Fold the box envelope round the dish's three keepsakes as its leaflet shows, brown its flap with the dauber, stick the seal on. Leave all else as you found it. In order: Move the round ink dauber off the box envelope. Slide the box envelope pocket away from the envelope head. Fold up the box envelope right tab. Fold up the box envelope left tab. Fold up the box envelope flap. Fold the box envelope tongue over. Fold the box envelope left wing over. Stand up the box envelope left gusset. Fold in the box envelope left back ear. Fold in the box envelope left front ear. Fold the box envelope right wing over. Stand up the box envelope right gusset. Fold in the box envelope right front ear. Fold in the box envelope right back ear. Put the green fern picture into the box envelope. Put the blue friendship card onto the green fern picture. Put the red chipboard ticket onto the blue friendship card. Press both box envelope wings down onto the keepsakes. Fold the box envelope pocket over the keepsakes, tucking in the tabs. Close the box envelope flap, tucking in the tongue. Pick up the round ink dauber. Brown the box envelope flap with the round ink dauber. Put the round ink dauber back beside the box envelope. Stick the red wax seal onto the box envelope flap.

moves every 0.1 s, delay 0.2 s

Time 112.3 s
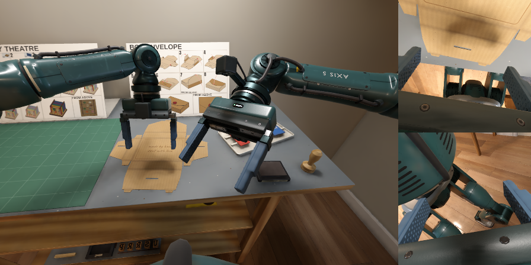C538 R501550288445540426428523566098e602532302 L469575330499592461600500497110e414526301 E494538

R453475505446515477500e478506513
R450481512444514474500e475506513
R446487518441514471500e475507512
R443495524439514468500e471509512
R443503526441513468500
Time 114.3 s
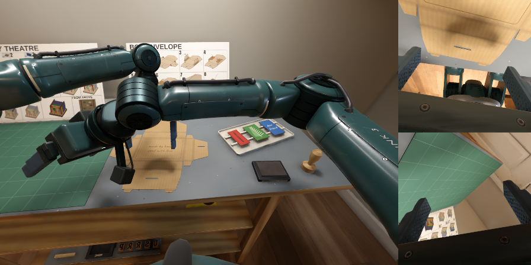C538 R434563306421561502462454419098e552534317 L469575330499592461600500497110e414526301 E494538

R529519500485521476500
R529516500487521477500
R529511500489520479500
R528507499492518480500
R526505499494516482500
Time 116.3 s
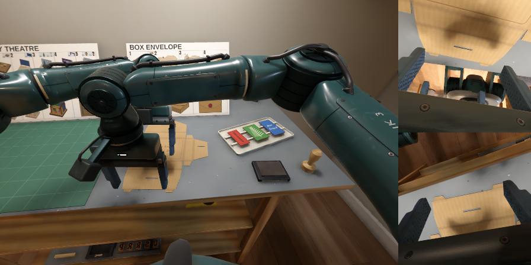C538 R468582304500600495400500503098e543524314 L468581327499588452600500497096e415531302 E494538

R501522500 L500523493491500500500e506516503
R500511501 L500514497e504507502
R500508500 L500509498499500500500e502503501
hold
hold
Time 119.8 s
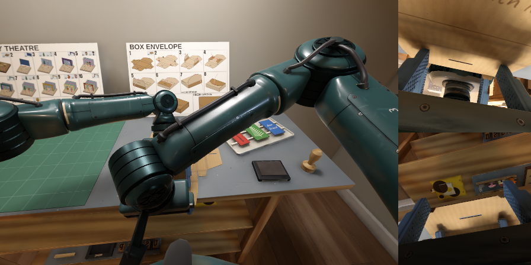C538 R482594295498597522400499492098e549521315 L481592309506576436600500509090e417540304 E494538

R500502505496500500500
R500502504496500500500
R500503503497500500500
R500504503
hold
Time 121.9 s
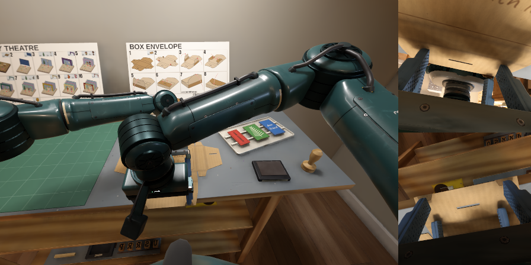C538 R481591300499599514400500493098e553523315 L481592309506576436600500509090e417540304 E494538

hold
hold
hold
hold
hold
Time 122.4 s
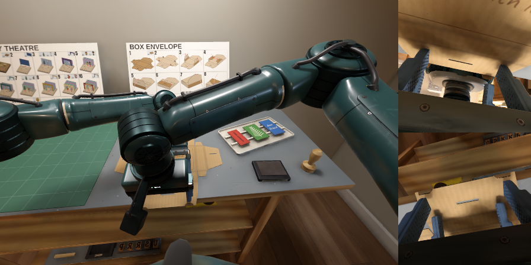C538 R481590300498599514400499492098e553522315 L481592309506576436600500509090e417540304 E494538

R499501516502500500482e500497499 L502499496
R497502531503500500500 L502490499501500500460
R497502538504500500500 L499483513506500500460
R497503544506501500500 L498481525510500500460
R498508550507501500500 L498484534513501501460e508482501
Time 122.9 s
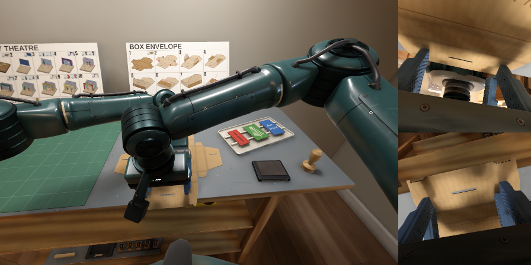C538 R481590306498599515400499492085e554522315 L481591309505577437600501510087e416539304 E494538

R498514551507501501500 L498488542513501501500e514484503
R502524540504502499500 L496491547515501502500e515487503
R506531525501501498500 L492491550517502503500e514487502
R508529509 L488488556520501504500e513486501
R510525494 L485485564522499504500e514486501
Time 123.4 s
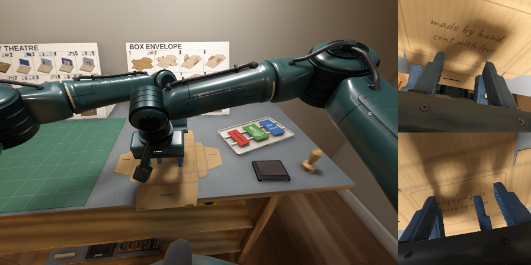C538 R477588327495596528400497492074e554522315 L481589331505590457600499510047e422534305 E494538

R499500500500500500500 L502503492497500500500e498502499
hold
R499500500
L500498501501500500500
hold
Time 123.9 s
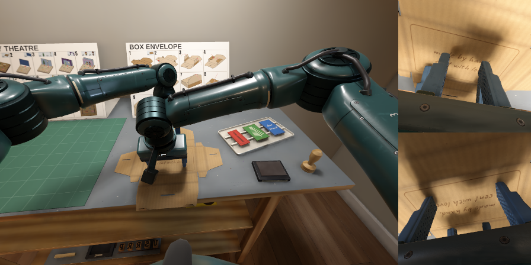C538 R479594329498596529400500491080e554525316 L479588341504594467600499509040e425532306 E494538

hold
R500502500
R500505500
R500506500
hold
hold
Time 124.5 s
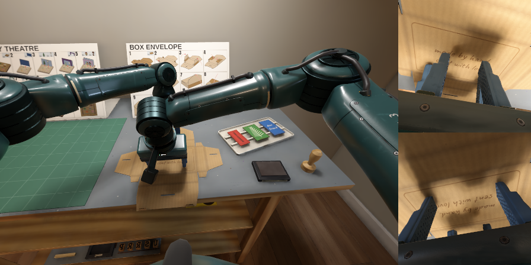C538 R479594329497596529400500491080e554525316 L479588341504595468600499509040e425532306 E494538

R500506496 L498497512505500501500
R501506492 L497493525510500501500
R501506488 L496494535512500501500
R502506486499499500500 L495499541513500502500
R502506484 L494501544513500502500e518499503
R502506484 L494502543513501502500e518499502
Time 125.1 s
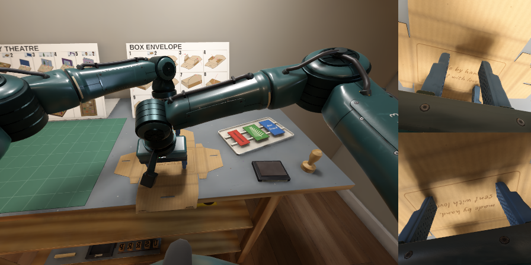C538 R479594327497595530400500491080e554525316 L478586351502598479600499509040e427530306 E494538

R501506486 L495505537513501502500e512503501
R501506488 L496510529512500501500e506505502
R501506493 L498508517508500501500
R500506498 L499502506
hold
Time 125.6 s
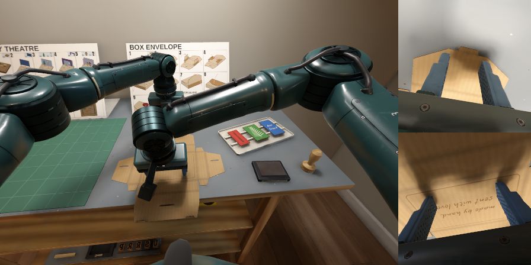C538 R480594321497595530400500491080e553524315 L476588371500600503600500508040e435532307 E494538

hold
hold
hold
L502508503500501500500
L503516505500502500500
L503518504
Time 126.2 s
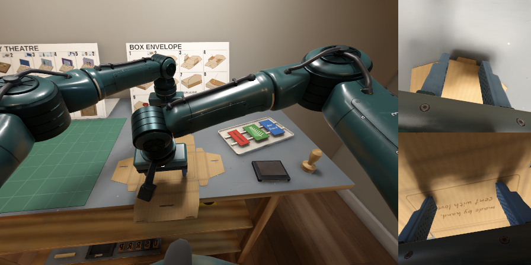C538 R479594321497595530400500491080e553524316 L476588373499600506600500508040e435532307 E494538

L501514502500501500500
hold
L500506500
hold
hold
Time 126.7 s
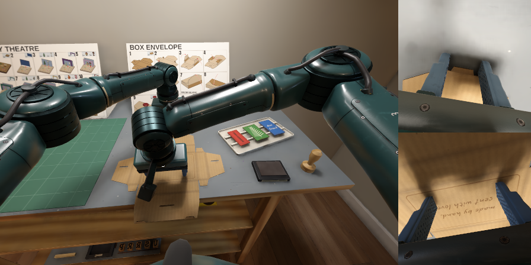C538 R480594321497595530400500491080e554524316 L477594375500600506600500506039e438535308 E494538

L500504497497500500500
L501503494495500500500
L501502493495501500500
L501502494496501500500
L501500495494500500500
L501497496491500499500
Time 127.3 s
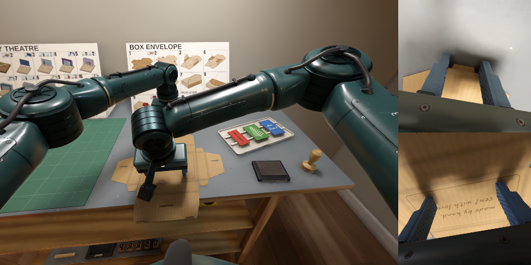C538 R479594321497596529400500491080e553524315 L477594373500600502600500506040e439536308 E494538

L501498499494501499500
L501501501500501500500
L500503503504501501500
L499504502505500501500
L500503498502500500500
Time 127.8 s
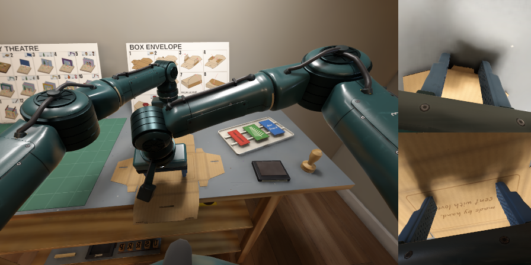C538 R479594321497596529400500491080e553524316 L477593373501600495600500506039e445537308 E494538

L500502496498500500500
L500500496494500500500
L501498495493500499500
L501495495495501499500
L501492495497501500500
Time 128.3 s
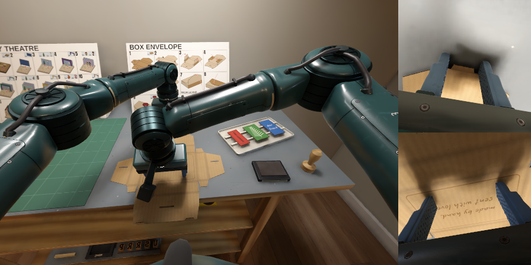C538 R479594320497596529400500491080e553524315 L477594373500600496600500506040e443537308 E494538

L501487494497501500500
L502483492496501500500
L502482488495501500500
L502483485495501500500e493487499
L502484482496501499500
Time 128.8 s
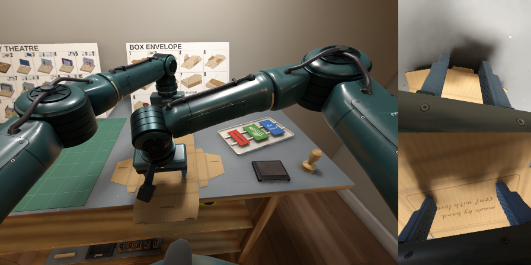C538 R479594320497596529400500491080e553524316 L477588371501600492600500506040e445535308 E494538

L502487481
L502491480
L502496479499500500500
L501500480497500500500
L501503481496500500500
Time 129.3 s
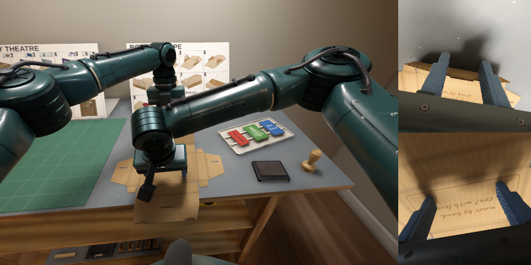C538 R479594320497596529400500491080e553524316 L478580362501599487600499505040e435529307 E494538

L502509479497500500500e485499497
L502516477e482500496
L501520479
L501522483
L501521489501500500500
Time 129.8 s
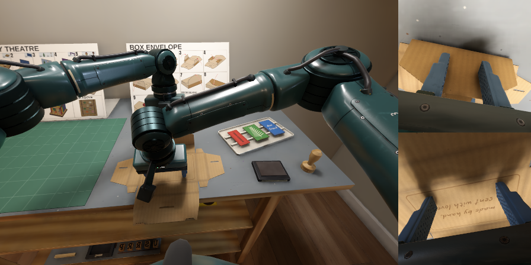C538 R479594320497596529400500491080e553524316 L478583350501599484600500505040e426528305 E494538

L500518494503500500500
L500513497
L500509498
hold
L500504499
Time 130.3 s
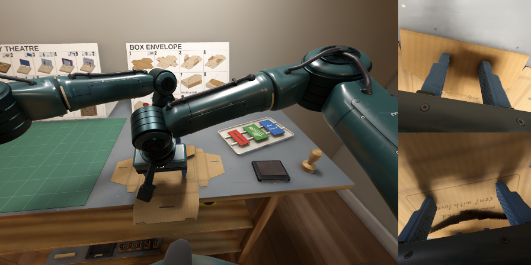C538 R479594320497596529400500491080e553524316 L478593344501599486600500505040e420531304 E494538

hold
L500502500
L500493503498500500500
L499481508496500500500
L499472516499500500500e512487501
L499471521503500500500e512484500
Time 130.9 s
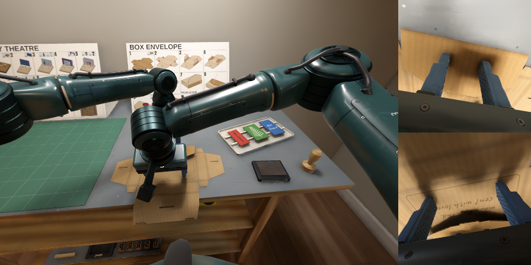C538 R479594320497596529400500491080e553524316 L478590344501599485600500506040e421531305 E494538

L498471524506500501500
L498473523508500501500
L499472516509500500500
L499472507509498500469
L500483500507486500500e491485493
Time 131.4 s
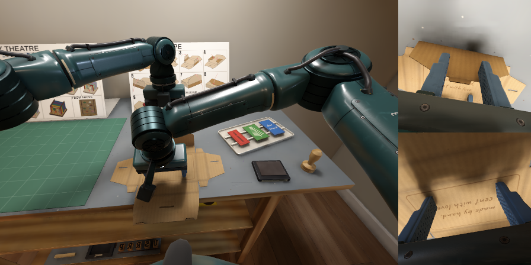C538 R479594320497596529400500491080e553524316 L478574355500600494600500505040e427524305 E494538

L501496496505472498500e488490494
L501502494504467497500e486494494
L500502494504466497500e487494494
L500501494504466496500e488494494
L501501494504466496500e491493494
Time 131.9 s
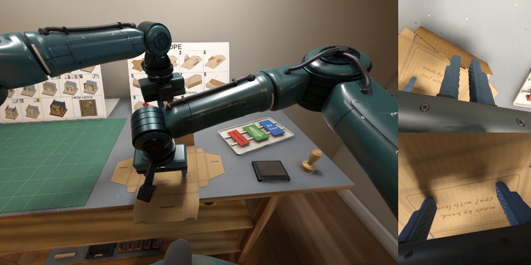C538 R479594320497596529400500491080e553524316 L478569354503600506589495545009e422518302 E494538

L500501494503466497500e493493494
L500501494503466497500e495492495
L500501494504466496500e495492495
L500501494504466496500e497491495
L500501494503466496500e499491495
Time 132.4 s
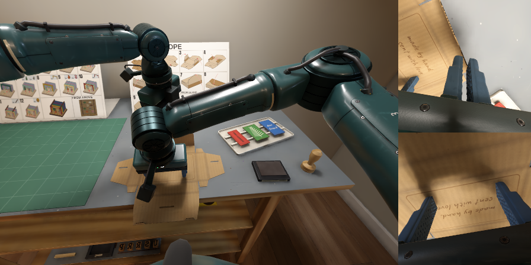C538 R479594320497596529400500491080e553524316 L478569350502599515543485589007e417514298 E494538

L500501494503469497500e501491496
L500501496502480498500
hold
hold
hold
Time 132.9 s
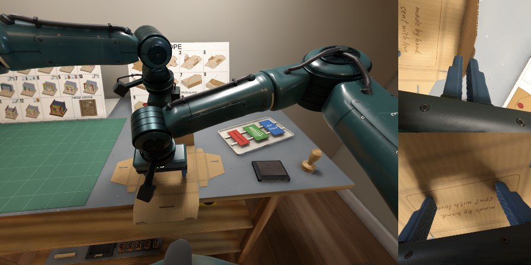C538 R479594321497596529400500491080e553524316 L478569347499598521494479598007e416509296 E494538

hold
hold
L500501501
hold
L500501501
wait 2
L499502506500499500500
L498503512
L498504513500498500500
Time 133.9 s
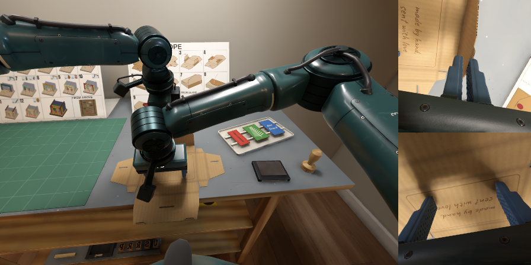C538 R479594321497596529400500491080e553524316 L478569348499598521495479598007e416510296 E494538

L498504512
L499505508500499500500
L500506503
L500507501
L500507501
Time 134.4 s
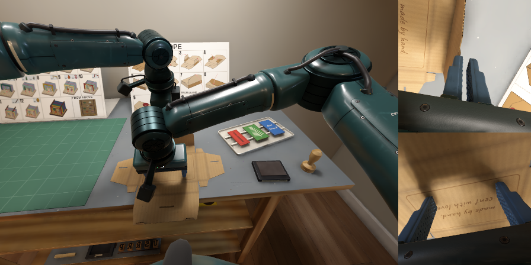C538 R479594320497596529400500491080e553524316 L477572353498598521492479597007e418512298 E494538

L500509500497500500500
L500511500493500500500
L499513499491500499500
L499515499490500499500
L499513500491500499500
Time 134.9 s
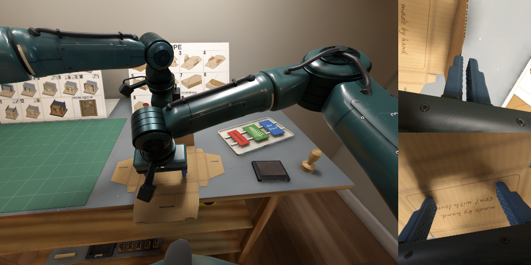C538 R479594321497596529400500491080e553524316 L477573353499599516492484598007e419514299 E494538

L500509500493500499500
L501506500495500500497
L501505500497500500500e505500502
hold
L500502501500500500505
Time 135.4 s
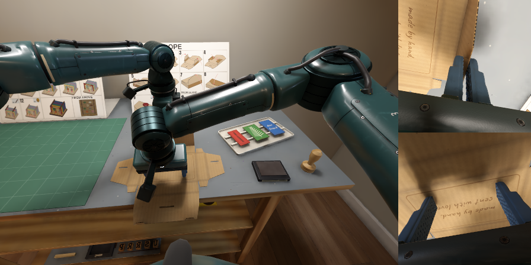C538 R479594321497596529400500491080e553524316 L477578353499600503492497600003e422519302 E494538

hold
L500501501500499500493
hold
hold
hold
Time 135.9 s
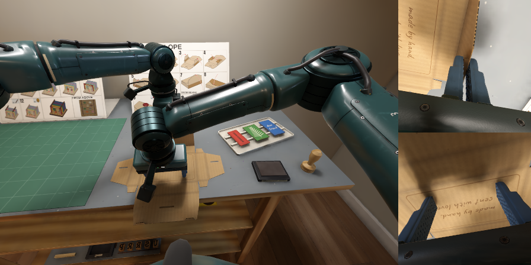C538 R479594321497596529400500491080e553524316 L477579353499600502492498600003e423518302 E494538

hold
hold
L500501502501500500524
hold
hold
hold
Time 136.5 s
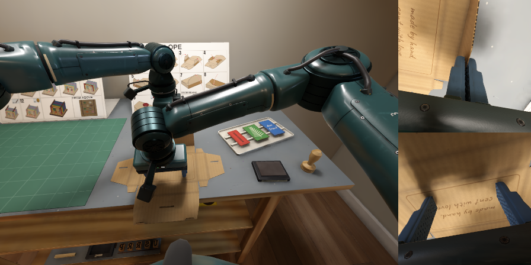C538 R479594321497596529400500491080e553524316 L477579352499600501492499600006e423518302 E494538

hold
hold
hold
hold
hold
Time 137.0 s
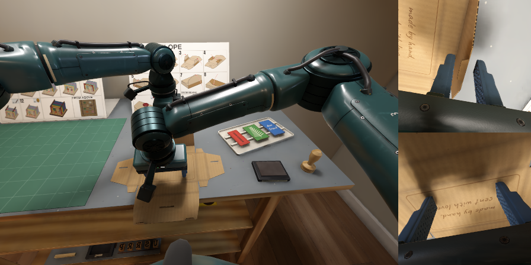C538 R479594321497596529400500491080e553524316 L477579353499600502492498600026e423518302 E494538

hold
R501497501 L500486501
R501489501500498501500 L497474499500500500514
R500485501501489501500 L484482489
R500488502501480500500 L470497479499500501500e467494485
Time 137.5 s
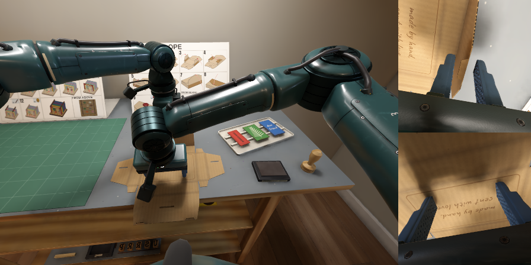C538 R480593320498596529400500491080e554524315 L477576353499600502492498600026e423517301 E494538

R502494505500473500500 L461504475e461495481
R505499507500469500500 L458505473499500501500e458497477
R506502508501468501500 L458507472499500501500e459501475
R506503508501467501500 L458510472499500502500e462504474
R506503508500467500500 L461517473e466508475
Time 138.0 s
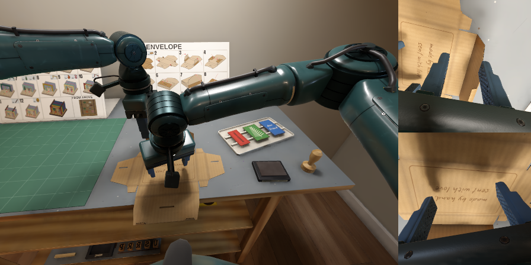C538 R481588323485595526412499453080e563524315 L461573342498600502492498600040e406514293 E494538

R506503507500467500500 L464525475499500502500e469512477
R507504507501467500500 L466532477e473515479
R507505507501467501500 L471535479498501501500
R506506505501467501500 L481533486
R505507504501468500500 L491527493499500501500
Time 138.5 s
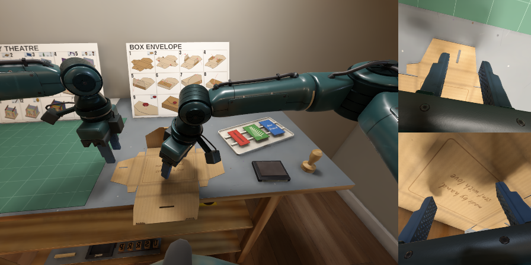C538 R484590327471595513456499410080e575530314 L440584328496600501492499600040e386519280 E494538

R503511502501475500500 L497516497
R501514500500483500500e499508501
R500510500500492500500
R501510500500497499500
hold
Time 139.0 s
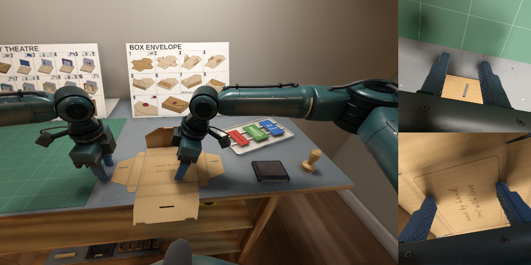C538 R486594328466594498505500400080e578537314 L435594325495600500493500600040e382524277 E494538

hold
L503504500500500499500
L506503501500500497500
L509503501500500497500
L509502502500500498500
L509502502501500498500
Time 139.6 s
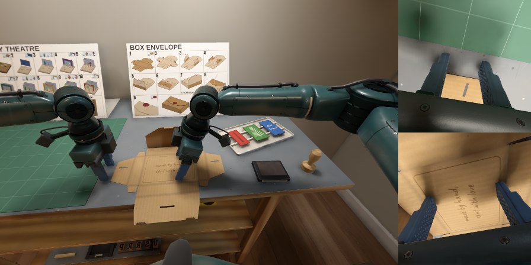C538 R486594329466594497507499400080e578537315 L436594325497600500493500600040e382524277 E494538

L507502502501500497500
L505500501501500493500
R501509500 L505498501501500489500
L502498501501500494500
L499499501500500501500
